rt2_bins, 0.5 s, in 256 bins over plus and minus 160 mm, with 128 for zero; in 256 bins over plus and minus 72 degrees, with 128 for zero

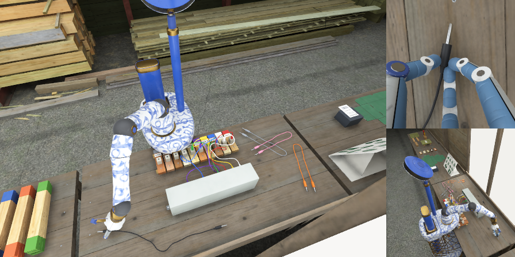R 534 -386 35, -3 -48 -88, -83 49 -25, 7, tips 0 -24 146, 7 1 149, -4 1 146. Base. Camera 897 -43 1092, -61 18 -77, 31 95 -3

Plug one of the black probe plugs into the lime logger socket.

0 128 130 112 127 129 130 247 128 128 128 128 128 128 128 128 128 128 128 128
